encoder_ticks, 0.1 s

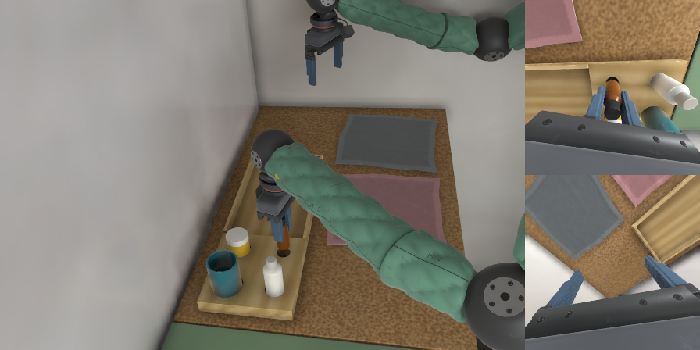R joints 52 -1 -46 79 37 -116 51, 831 115 243, 0 0 -100, 0 100 0, 110. L joints 9 56 -13 101 58 -93 30, 649 553 96, 0 0 -100, -23 97 0, 27. Torso joints 825. Base. Camera 81 1180 875, 56 -58 -59, -76 -64 -10
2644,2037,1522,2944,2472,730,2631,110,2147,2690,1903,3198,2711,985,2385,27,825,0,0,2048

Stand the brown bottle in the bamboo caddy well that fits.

2644,2038,1523,2946,2472,730,2631,110,2146,2687,1898,3190,2704,994,2379,21,826,0,0,2048
